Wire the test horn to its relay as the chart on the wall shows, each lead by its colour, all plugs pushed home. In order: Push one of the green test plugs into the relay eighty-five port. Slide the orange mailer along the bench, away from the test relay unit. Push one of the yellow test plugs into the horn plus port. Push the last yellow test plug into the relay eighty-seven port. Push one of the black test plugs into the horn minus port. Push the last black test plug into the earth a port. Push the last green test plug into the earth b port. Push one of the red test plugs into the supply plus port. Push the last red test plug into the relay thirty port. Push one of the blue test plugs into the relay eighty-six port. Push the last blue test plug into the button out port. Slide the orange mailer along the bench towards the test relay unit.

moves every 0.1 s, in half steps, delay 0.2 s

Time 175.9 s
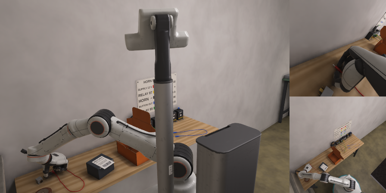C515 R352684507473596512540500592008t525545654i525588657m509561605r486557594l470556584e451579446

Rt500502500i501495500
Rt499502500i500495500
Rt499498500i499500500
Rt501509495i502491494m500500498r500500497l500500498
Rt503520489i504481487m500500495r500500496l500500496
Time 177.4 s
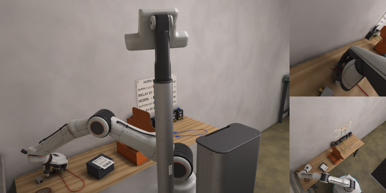C515 R352684507473596512540500592000t524553653i527578655m509562593r486558583l469559574e451579446

R525434498t504519490i504481489m500501497r499501497l500501498
R529406497504502503500t503515492i503485491m500501497r500501497l500501498
R527388497507504505500m500502498r500502498
R521378494511504508500t504519490i504482489m500501500r500502500l500500501
R520376491511504508500t504521488i504480487m500500501l501499501
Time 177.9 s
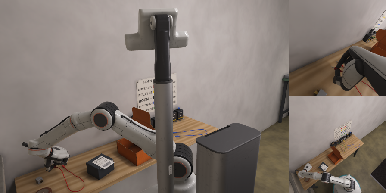C515 R356671507472595513540499592000t524553653i526578656m509563587r486560578l468560571e457569445

R518376491511504508500t505524486i505477485m500500502r499501501l501499501
R516376491511504508500t505527484i506475483
R514378490510502510500i505475482m500500501
R514376490510502512500
R514376492510502512500
